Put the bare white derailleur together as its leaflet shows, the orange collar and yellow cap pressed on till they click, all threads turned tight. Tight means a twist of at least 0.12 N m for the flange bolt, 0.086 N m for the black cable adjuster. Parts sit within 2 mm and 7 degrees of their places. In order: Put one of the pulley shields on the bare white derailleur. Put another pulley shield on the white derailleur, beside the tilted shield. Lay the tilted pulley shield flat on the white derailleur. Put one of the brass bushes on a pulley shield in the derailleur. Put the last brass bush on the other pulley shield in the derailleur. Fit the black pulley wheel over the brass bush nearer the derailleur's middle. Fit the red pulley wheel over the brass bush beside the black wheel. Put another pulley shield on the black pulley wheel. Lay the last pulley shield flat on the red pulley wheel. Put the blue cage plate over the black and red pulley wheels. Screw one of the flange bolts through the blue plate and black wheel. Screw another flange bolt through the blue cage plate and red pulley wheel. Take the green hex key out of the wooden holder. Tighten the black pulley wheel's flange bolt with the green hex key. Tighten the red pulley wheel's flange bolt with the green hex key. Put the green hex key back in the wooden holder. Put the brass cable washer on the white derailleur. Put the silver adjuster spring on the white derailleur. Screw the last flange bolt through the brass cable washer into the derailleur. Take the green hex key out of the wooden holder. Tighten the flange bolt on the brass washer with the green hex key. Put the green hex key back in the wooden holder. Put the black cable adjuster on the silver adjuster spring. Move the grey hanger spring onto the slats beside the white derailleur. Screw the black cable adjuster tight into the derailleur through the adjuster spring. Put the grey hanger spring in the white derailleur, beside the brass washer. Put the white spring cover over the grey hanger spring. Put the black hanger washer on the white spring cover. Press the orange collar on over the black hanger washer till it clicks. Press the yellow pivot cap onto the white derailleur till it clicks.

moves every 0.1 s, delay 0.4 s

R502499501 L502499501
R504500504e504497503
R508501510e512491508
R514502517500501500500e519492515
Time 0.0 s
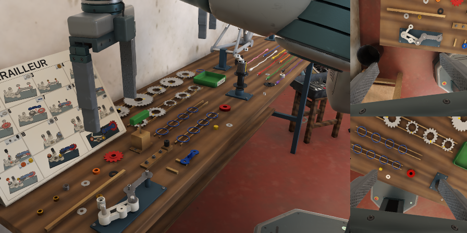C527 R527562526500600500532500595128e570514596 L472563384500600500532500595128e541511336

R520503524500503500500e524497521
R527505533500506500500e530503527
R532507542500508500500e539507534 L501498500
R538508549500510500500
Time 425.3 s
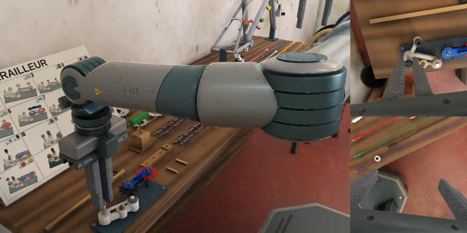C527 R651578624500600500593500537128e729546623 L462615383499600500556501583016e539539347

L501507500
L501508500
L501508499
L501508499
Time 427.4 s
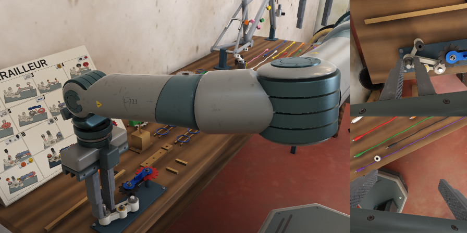C527 R651578624500600500593500537128e729546623 L462621383499600500556501583022e538540348

L501460500
L501467500
L501475500
L501485499
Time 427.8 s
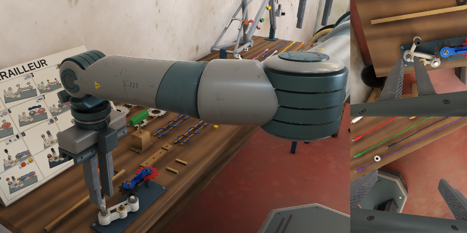C527 R651578624500600500593500537128e729546623 L462611383499600500556501583022e539538347

L502492499
hold
hold
L501499500
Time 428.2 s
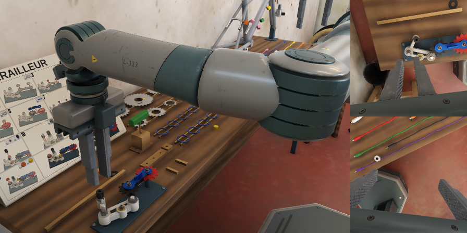C527 R652578624500600500593500537128e729546623 L462599383499600500556501583022e539538347

hold
B499496496
B498484485
B495469470
B493455457
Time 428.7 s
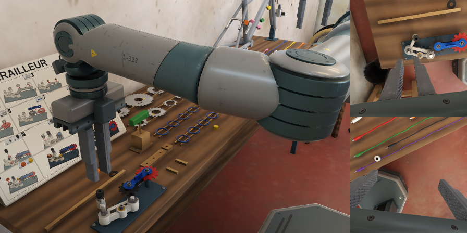C527 R652578624500600500593500537128e729546623 L462598383499600500556501583022e539538347

B491448450
L503496501500500500500 B491448450
B492455457
B494469469
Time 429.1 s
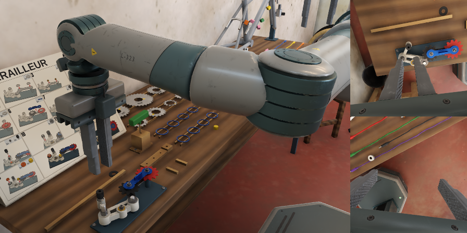C527 R665577629501600501595499532128e748547624 L462599400500600500561500579022e537538365

B497486485
hold
hold
hold
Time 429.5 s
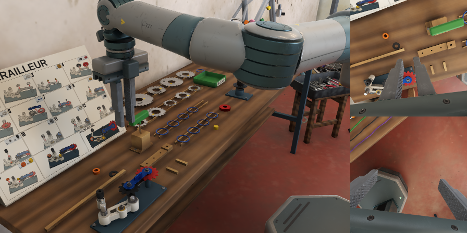C527 R699579641499600500598501520128e774547625 L469597438499600500570501571022e538539389

hold
hold
hold
hold
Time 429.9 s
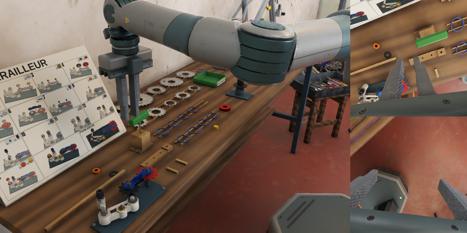C527 R704577640500600500598500517128e780546624 L469598444500600500572500570022e538539394

hold
L509499508500500500508
L519498517
L530497529500499500500
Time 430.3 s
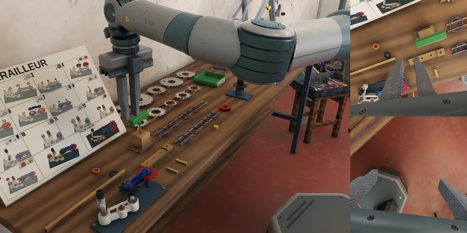C527 R705578641500600500599500517128e780546624 L470597445500600500572500570022e538539394

L538496538
L544496545500498500500
L548496548
L550497550501498500500
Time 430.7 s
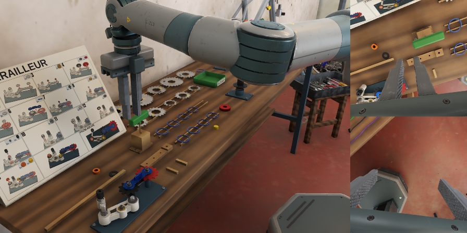C527 R705578641500600500599500517128e780546624 L472598447500600500572500570022e538538394

L551497550501498499500
L551497551501498499500
L550497551500498499500e476543535
L550496551e475536541
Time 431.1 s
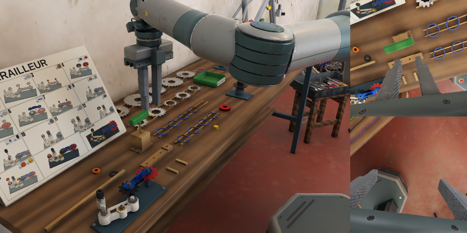C527 R705578641500600500599500517128e780546624 L485597461499600499571501571030e537540395

L550496551500498499500e475524543
L551496551e475514546
L550496551501498499500e476506548
L550496551e476499553
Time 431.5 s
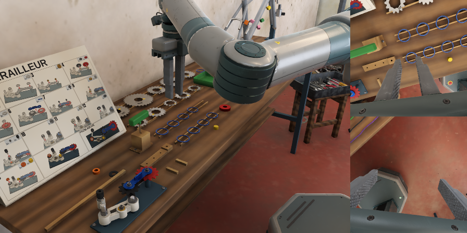C527 R705578641500600500599500517128e780546624 L503596480499600500569501573030e529555405

L550496551501498499500e477493555
L551496551500498499500e477486557
L551496551500498499500e479480560
L551496551e482474563
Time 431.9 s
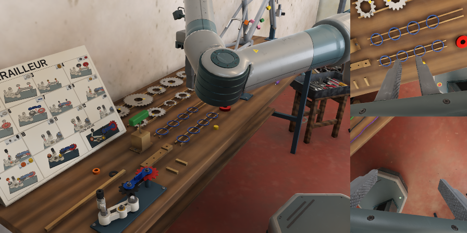C527 R705578641500600500599500517128e780546624 L517595495499600500567501574030e523558416

L551496551501498499500e486469565
L550496550501498499500e489470569
Re501498499 L550497550501498499500e494477573
L550497550501498499500
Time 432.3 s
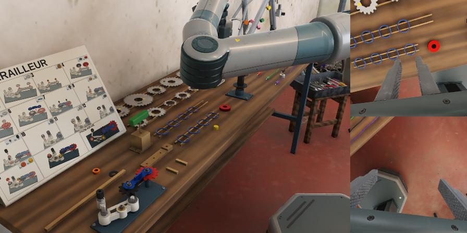C527 R705578641500600500599500517128e780547624 L533594513499600500566501575030e515555435

L550497551e503482577
L550496551501498499500e509479578
L550496550e513479576
L550498550500498500500
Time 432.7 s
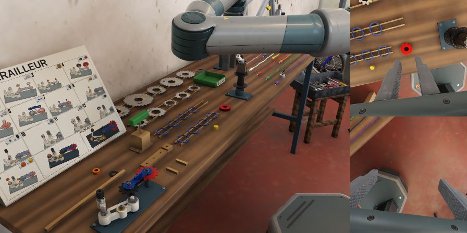C527 R705578641500600500599500517128e781546624 L551593532499600500564501577030e510544464

L550502549
L549508549501498499500
L548514548501498499500
L547520547
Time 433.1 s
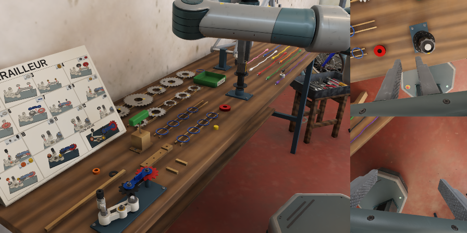C527 R705578641500600500599500517128e780547624 L565592547500600500562501578030e512539483

L547524546501498500500
L546526546
L546526546501498500500
L546526546
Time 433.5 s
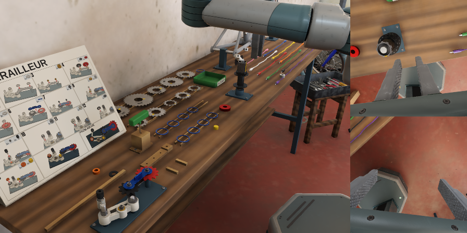C527 R705578641500600500599500517128e780546624 L580594564500600499561501579030e519538508

L545526547502498499500
L545526547502498500500
L545526546
L543526544501498500500
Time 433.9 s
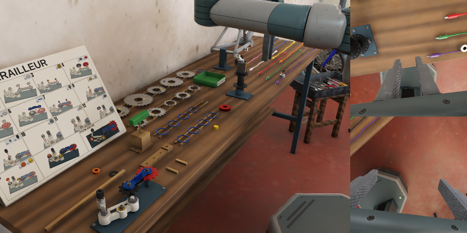C527 R705578641500600500599500517128e780546624 L595602580500600499559501581030e530542528

L540526541
L532526533e538514527
L523524524502499500500
L513520513
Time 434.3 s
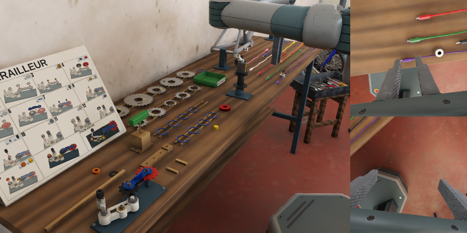C527 R705578641500600500599500517128e780546624 L610611596500600499557501582030e544548544

L505515506
L501509501
hold
hold
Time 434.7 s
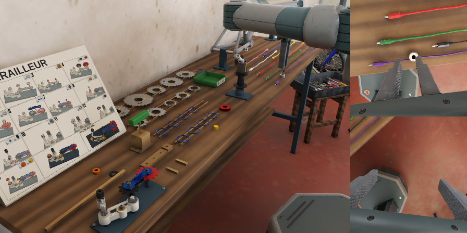C527 R705578641500600500599500517128e780546624 L622620608500600499556501583030e557553554

hold
hold
L499506498
L499512497
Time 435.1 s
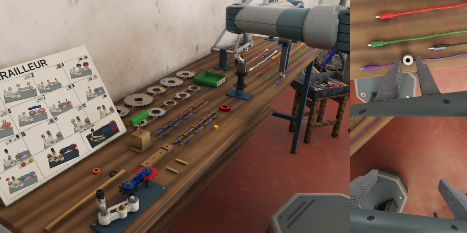C527 R705578641500600500599500517128e780546624 L623624610500600500556500583030e558555555

L499515497
L499514498
L500510499500500500500
L500507499
hold
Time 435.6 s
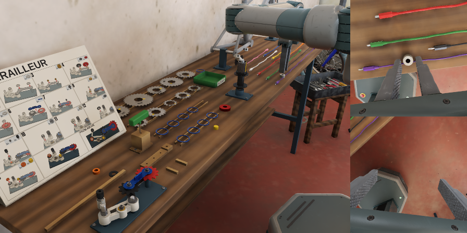C527 R705578641500600500599500517128e780546624 L623626610500600500556500583030e558556555

hold
hold
L500499498500500500489
hold
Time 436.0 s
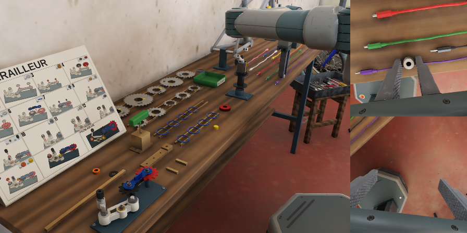C527 R705578641500600500599500517128e780546624 L623630610500600500556500583030e558559555

hold
L500499499
hold
hold
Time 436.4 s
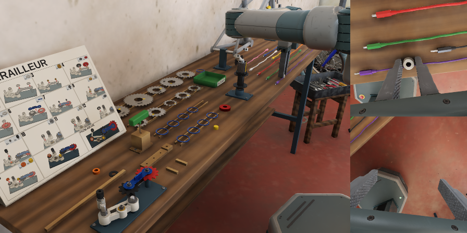C527 R705578641500600500599500517128e780546624 L623631610500600500556500583022e558559555

L499499500
L497499501
L495498502
L495498502
L496495502
L498492501
L499486500
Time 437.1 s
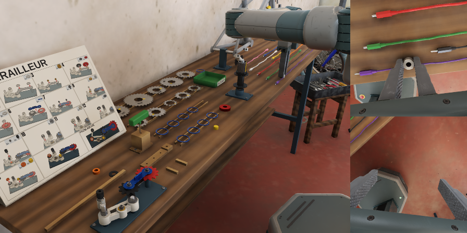C527 R705578641500600500599500517128e780546624 L623631610500600500556500583022e558559555

L499483499
L499486498
hold
L500496499
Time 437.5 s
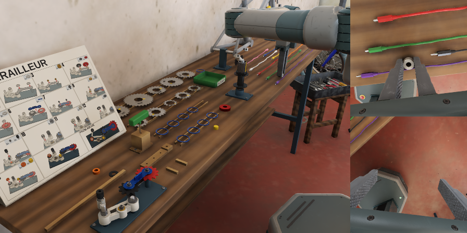C527 R705578641500600500599500517128e780546624 L621629611500600500556500583022e558558554

hold
hold
hold
L500492498
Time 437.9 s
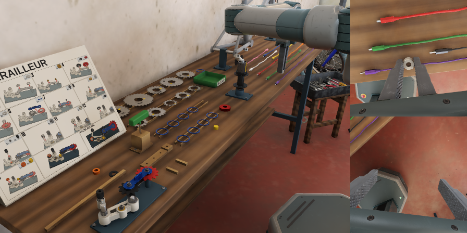C527 R705578641500600500599500517128e780546624 L621625611500600500556500583022e557556554

L500484498
L500475499
L500470499
L500465499
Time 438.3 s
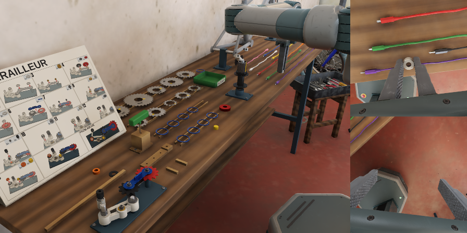C527 R705578641500600500599500517128e780546624 L621625611500600500556500583022e558556555

L500462499e501475502
L500465498
L500471498
L500482498
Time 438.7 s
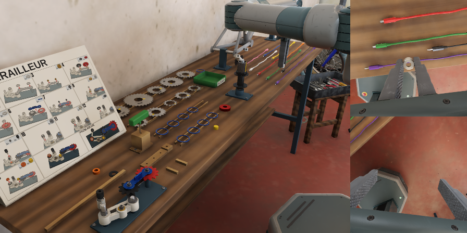C527 R705578641500600500599500517128e780546624 L621618611500600500556500583022e557553555

L500491499
hold
hold
hold
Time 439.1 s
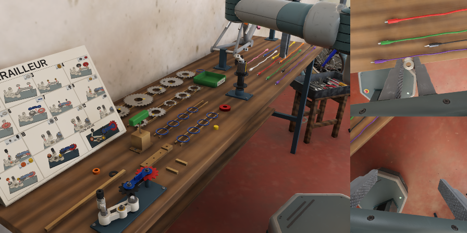C527 R705578641500600500599500517128e780546624 L621606611500600500556500583022e557544555

B500500501
B499505511
B498514528
B496523545
B495528555
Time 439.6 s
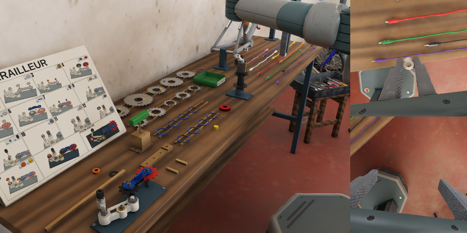C527 R705578641500600500598500517128e780546624 L621606611500600500556500583022e557544555

B495528556
B496523548
B498515531
hold
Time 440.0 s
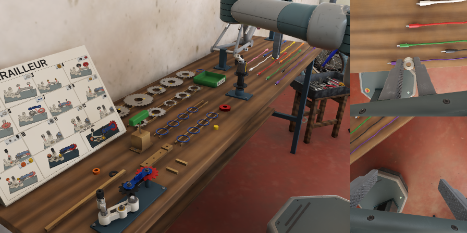C527 R688578638499600500596501526128e768546628 L607606601500600499548501588022e550544542

hold
hold
hold
L498498496
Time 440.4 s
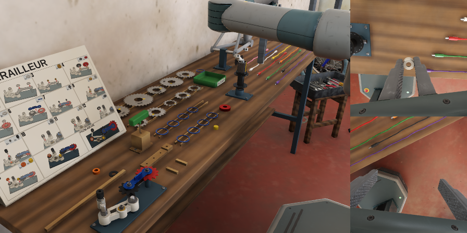C527 R665578631500600500593500537128e743546631 L589605584500600500537500593022e539544517

hold
hold
hold
hold
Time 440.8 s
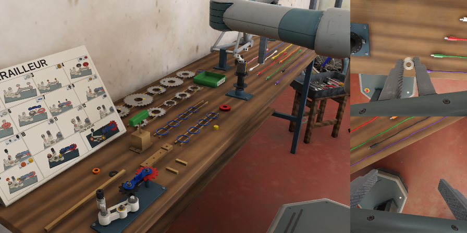C527 R666578632500600500593500537128e743546631 L590606585500600500537500593022e540544517

hold
hold
L494493490
L488486480
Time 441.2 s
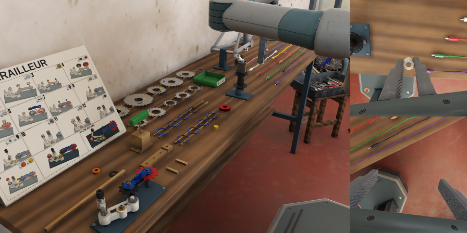C527 R666578632500600500593500537128e743546631 L590606585500600500537500593022e539544517

L480476468500501500500
L474470459
L469468451499502500500
L466469447499502500500
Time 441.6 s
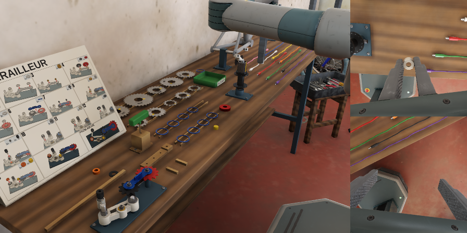C527 R666578632500600500593500537128e743546631 L588604583500600500537500593022e537543515

L464475442499502500500
L462482440499502500500
L461491438499502500500
L460497438
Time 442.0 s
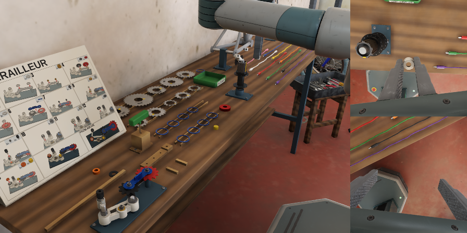C527 R666578632500600500593500537128e743546631 L581596571500600500539500592022e530539506

L460502438499502499500
L460505437
L460506437499502500500
L460506438499502500500e485505425
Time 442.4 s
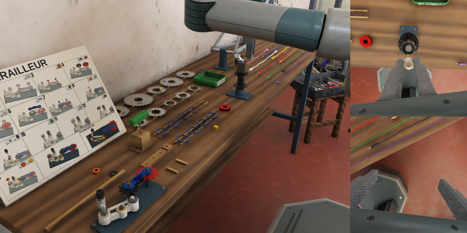C527 R666578632500600500593500537128e743546631 L567590549500600501541500591022e517537482

L461506438e490505425
L461507438499502500500
L461507438
L460507438499502500500
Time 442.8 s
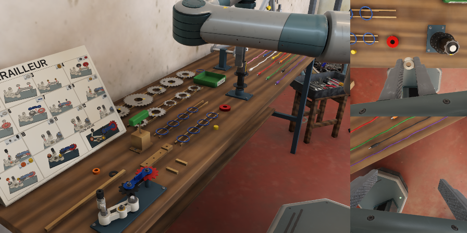C527 R666578632500600500593500537128e743546631 L556592531500600501543499590022e511540464

L460507438
L460507438500502501500
L460507438500502501500
L460506438500502501500
